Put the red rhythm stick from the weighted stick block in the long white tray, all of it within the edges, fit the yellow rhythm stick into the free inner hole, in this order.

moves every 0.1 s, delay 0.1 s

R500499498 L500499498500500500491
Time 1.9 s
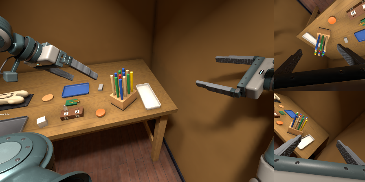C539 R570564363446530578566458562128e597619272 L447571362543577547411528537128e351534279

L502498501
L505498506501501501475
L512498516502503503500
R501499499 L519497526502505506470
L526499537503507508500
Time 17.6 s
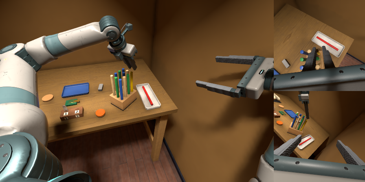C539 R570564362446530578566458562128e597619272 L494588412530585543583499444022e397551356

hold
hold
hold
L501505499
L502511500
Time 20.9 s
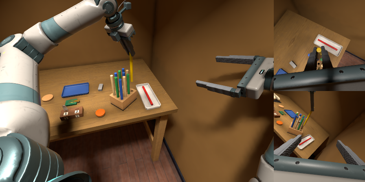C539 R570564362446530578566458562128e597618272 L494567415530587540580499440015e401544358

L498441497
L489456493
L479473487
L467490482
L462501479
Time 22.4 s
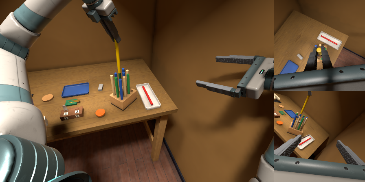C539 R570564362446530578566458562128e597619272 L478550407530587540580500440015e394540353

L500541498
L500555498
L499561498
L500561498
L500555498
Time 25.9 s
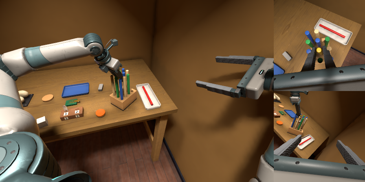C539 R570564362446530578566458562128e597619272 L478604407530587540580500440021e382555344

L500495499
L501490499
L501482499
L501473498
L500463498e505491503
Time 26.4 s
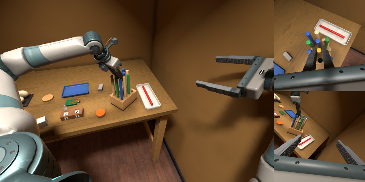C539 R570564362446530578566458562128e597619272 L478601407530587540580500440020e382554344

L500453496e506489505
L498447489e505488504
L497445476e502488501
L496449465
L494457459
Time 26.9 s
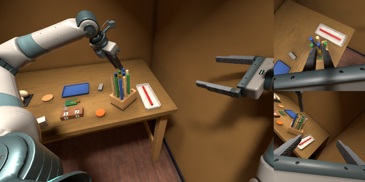C539 R570564362446530578566458562128e597619272 L477582404530587540580500441020e383550345

L494468462500500500540
L496479471500500500540
L498487482500500500540
L499494490499500500540
L500497496499500500540
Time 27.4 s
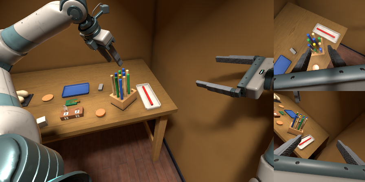C539 R570564362446530578566458562128e597619272 L476569391530586541580500440061e381547344

L500499498500500500537
hold
hold
hold
hold
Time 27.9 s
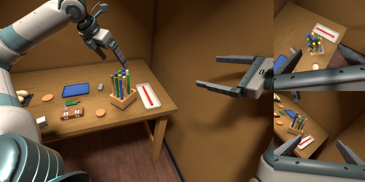C539 R570564362446530578566458562128e597619272 L475569390530586540580500441128e381547343

hold
hold
hold
hold
hold
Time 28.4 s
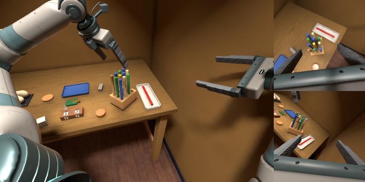C539 R570564362446530578566458562128e597619272 L475569390530586540580500441128e381547343

done
